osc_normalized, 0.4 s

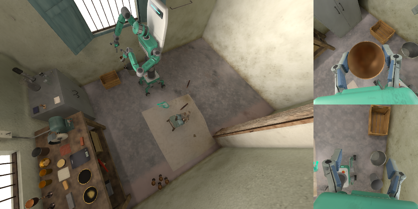R 474 -290 1068, 31 -10 -95, -19 -98 5, 96. L 477 -3 1131, 59 -41 -70, -57 -82 0, 71. Base. Camera 655 1324 2349, -20 -32 -93, -86 50 1

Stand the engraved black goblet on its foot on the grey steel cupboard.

[0.000, 0.000, 0.000, 0.000, 0.000, 0.000, -0.66, 0.000, 0.001, 0.000, 0.000, 0.000, 0.000, -0.06, 0.361, 0.005, 0.002]
